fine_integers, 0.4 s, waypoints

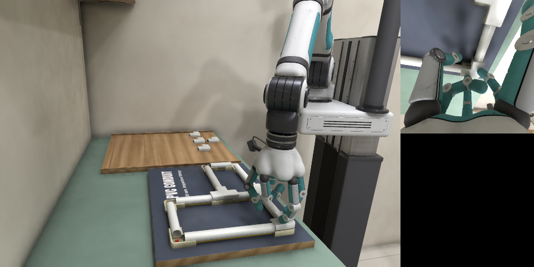R 306 503 60, 0 0 -100, -87 50 1, 45, tips 0 -30 146, 111 -36 130, 18 25 147, -17 25 147, 20 6 93. Base. Camera 468 1034 387, 1 -96 -28, -100 -1 3
30625,50270,6037,15768,-27165,-88,4498,0,-3046,14648,11064,-3620,12985,1801,2484,14653,-1722,2496,14679,1974,641,9315,0,0,0

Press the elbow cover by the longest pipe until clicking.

30553,50099,4374,15760,-27169,-37,4562,0,-3023,14640,11158,-3652,12891,1750,2536,14754,-1905,2497,14660,1962,641,9316,-1,7,0
